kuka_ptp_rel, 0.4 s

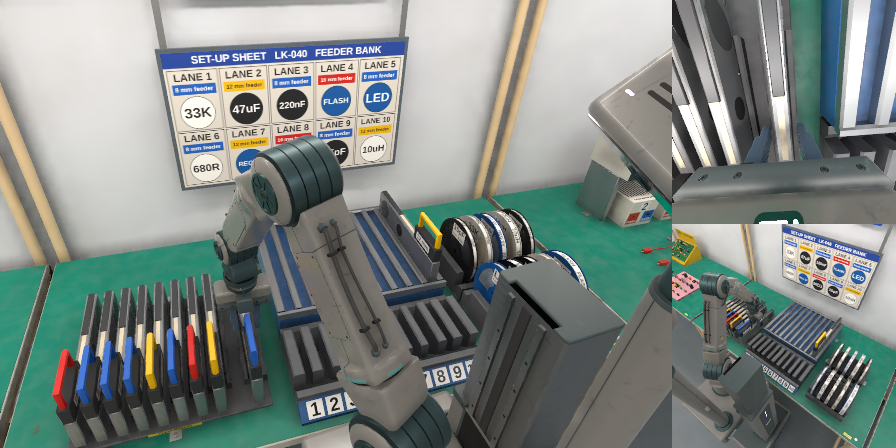R joints 65 28 -8 116 6 36 17, 207 -424 49, 0 0 -100, -100 6 0, 36. Torso joints 493. Base. Camera 283 298 827, -30 -76 -58, -94 35 3

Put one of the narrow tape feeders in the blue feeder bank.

PTP_REL {A1 0.06, A2 1.03, A3 0.13, A4 0.24, A5 0.28, A6 -1.26, A7 -0.19}
